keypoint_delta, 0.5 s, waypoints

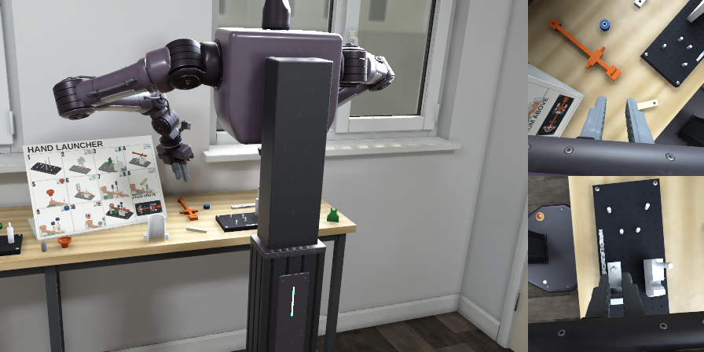R 47 610 1707, -32 94 -12, -35 1 94, 13. L -242 537 1670, 21 93 31, 84 -1 -54, 23. Base. Camera 709, 1 30 95, 100 -5 0

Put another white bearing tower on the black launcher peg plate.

R500528499496500513505500489 L500500500 B500500500
